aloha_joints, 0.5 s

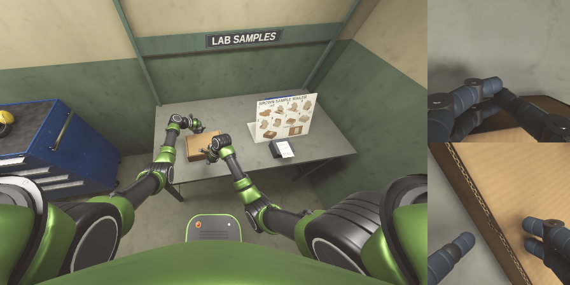R joints -25 7 95 22 -103 34, 518 29 92, 50 22 -84, 86 -23 45, 47, tips 0 -32 146, 12 31 147, -12 33 147. L joints 0 29 55 62 -67 82, 708 89 77, 28 -30 -91, 19 -91 36, 0, tips 0 4 145, 12 -5 146, -12 -4 146. Torso joints 700. Base. Head 0 58. Camera 103 0 891, 53 0 -85, 0 -100 0
[-0.002, 0.504, 0.959, 1.087, -1.174, 1.436, 0.00, 0.000, 0.004, 0.145, 0.012, -0.005, 0.146, -0.012, -0.004, 0.146, -0.443, 0.123, 1.665, 0.381, -1.789, 0.591, 0.37, 0.000, -0.032, 0.146, 0.012, 0.031, 0.147, -0.012, 0.033, 0.147, 0.700, 0.000, 0.000, 0.000, -0.001, 1.012]

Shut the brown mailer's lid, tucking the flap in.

[-0.002, 0.504, 0.959, 1.087, -1.174, 1.436, 0.00, 0.000, 0.002, 0.144, 0.012, -0.003, 0.146, -0.012, -0.002, 0.145, -0.443, 0.126, 1.735, 0.383, -1.834, 0.616, 0.35, 0.000, -0.032, 0.146, 0.012, 0.031, 0.146, -0.012, 0.029, 0.147, 0.700, 0.000, 0.000, 0.000, 0.000, 1.012]
